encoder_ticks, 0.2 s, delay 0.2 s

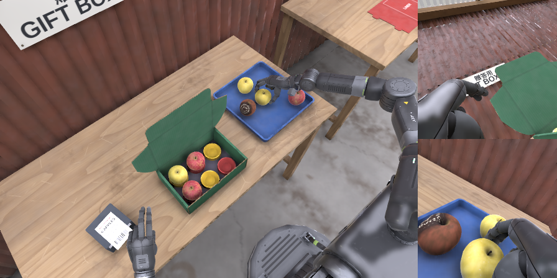R joints 87 51 -99 73 94 -20 13, 665 -280 854, 20 30 -93, 95 16 25, 66, tips 15 7 124, 23 88 125, 6 87 125, -10 41 58, -21 40 53. L joints -6 52 22 90 -23 47 84, 481 439 970, 78 -51 -37, -31 21 -93, 96, tips 15 12 123, 24 -105 124, 6 -106 125, -10 -40 67, -21 -39 60. Torso joints 248. Camera 177 418 1855, 41 -31 -86, -64 -77 -2
3034,2624,919,2877,3122,1820,2196,66,15,7,124,23,88,125,6,87,125,-10,41,58,-21,40,53,1979,2635,2296,3067,1785,2583,3005,96,15,12,123,24,-105,124,6,-106,125,-10,-40,67,-21,-39,60,248

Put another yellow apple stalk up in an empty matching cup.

3130,2644,915,2962,3117,1739,2230,51,16,19,124,23,84,125,6,81,124,-10,42,57,-21,41,51,1979,2635,2296,3067,1785,2584,3005,96,15,12,123,23,-106,124,6,-106,125,-10,-40,66,-21,-39,60,248
